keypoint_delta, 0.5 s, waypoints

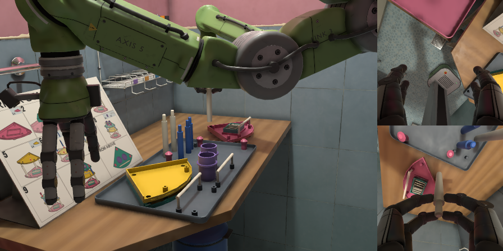R 60 227 1253, -1 96 28, -100 0 -2, 15, tips 18 -17 131, 18 14 131, -18 10 130, -18 -11 130. L -182 213 517, 0 100 0, -10 0 99, 126, tips 18 74 147, 18 -74 147, -18 -74 147, -18 74 147. Base. Camera 409, -1 27 96, 100 4 0

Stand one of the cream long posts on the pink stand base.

R524521600464499503495499492t500502499i500498499m500501500r500500500 L500500500500500500500500500 B500500500
